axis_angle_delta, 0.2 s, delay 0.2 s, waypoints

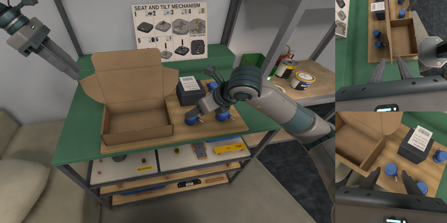R 553 -137 105, 45 27 -85, 52 -86 0, 74. L 616 290 261, 10 -47 -88, -98 -20 0, 40. Base. Camera 136 -3 553, 69 -3 -73, -5 -100 0

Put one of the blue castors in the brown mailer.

right position: 0.1 0.0 0.1; rotation: 0.66 0.11 0.74 0.1
left position: 0.3 0.1 -0.8; rotation: 0.66 0.08 -0.75 5.3
base: 0.0 0.0 0.0
